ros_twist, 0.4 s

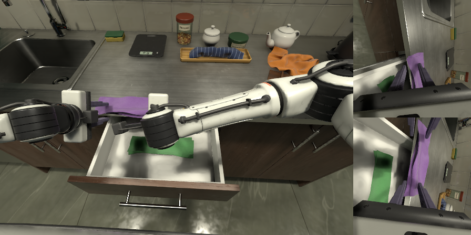R 485 93 923, 69 20 -70, 71 0 70, 40. L 485 273 922, 70 0 -71, 71 0 70, 41. Base. Head 3 52. Camera 145 4 1344, 61 3 -79, 5 -100 0

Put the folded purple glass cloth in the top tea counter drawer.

right_twist: {linear: {x: 0.000, y: 0.000, z: 0.000}, angular: {x: 0.00, y: 0.00, z: 0.00}}
right_gripper: {position: 0.034}
left_twist: {linear: {x: 0.000, y: 0.000, z: 0.000}, angular: {x: 0.00, y: 0.00, z: 0.00}}
left_gripper: {position: 0.033}
cmd_vel: {linear: {x: 0.000, y: 0.000}, angular: {z: 0.000}}
head: {pan: 0.00, tilt: 0.00}
